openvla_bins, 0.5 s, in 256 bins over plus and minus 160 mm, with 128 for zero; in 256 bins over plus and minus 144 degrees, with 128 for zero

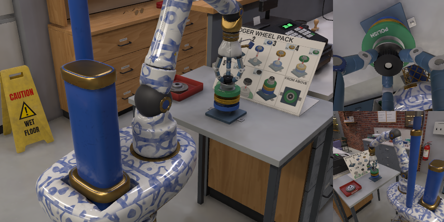R 236 -128 1485, 1 89 45, -13 45 -88, 36, tips 0 -25 145, 22 13 145, -24 12 146. Base. Camera 726, -2 -89 -45

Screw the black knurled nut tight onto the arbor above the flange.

128 128 128 128 128 128 82 128 121 129 136 132 130 119 133 129 128 128 128
